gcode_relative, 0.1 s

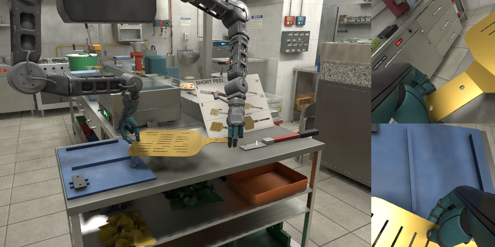R 79 45 79, 39 39 -83, -58 -60 -55, 6, tips 15 47 122, 24 69 125, 6 69 125, -10 43 55. L 299 347 75, -1 0 -100, -80 60 1, 36, tips 15 -21 124, 24 -73 126, 7 -71 125, -10 -41 64. Base. Camera 1094 -365 484, -81 51 -30, 53 85 -1

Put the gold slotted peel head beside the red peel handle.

T1 G91 G1 X16.0 Y10.3 Z-1.8 A0.0 B0.0 C3.1 S0.0
T2 G91 G1 X-0.7 Y19.8 Z-1.6 A0.0 B-0.3 C3.1 S32.9
